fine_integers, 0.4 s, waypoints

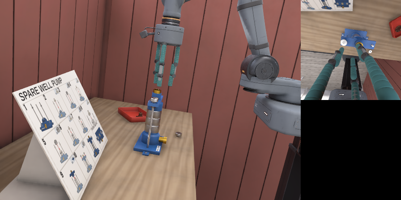R 534 86 267, 0 0 -100, 77 -64 0, 48. Base. Camera 461 1018 410, 11 -97 -23, -98 -14 13
53425,8626,26697,-28474,-13271,-27,4814,0,0,0

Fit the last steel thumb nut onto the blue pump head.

49133,213,26774,-24988,-19044,61,4814,1,-3,0
